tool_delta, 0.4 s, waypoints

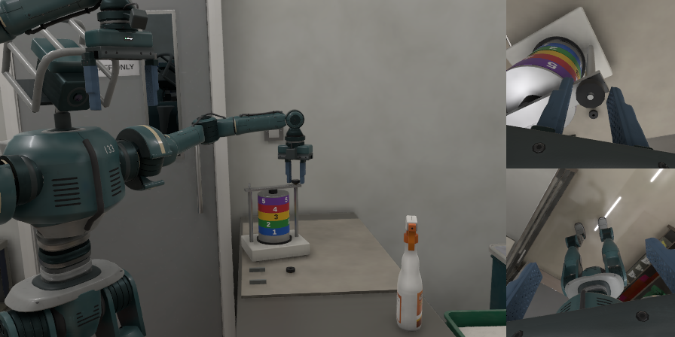R -230 29 866, 0 100 0, -64 0 -77, 110. L 134 341 1616, 0 100 0, 90 0 -44, 37. Base. Camera 601, -1 18 98, 100 3 0

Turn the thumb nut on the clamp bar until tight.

R500500500 L500500500499500395500
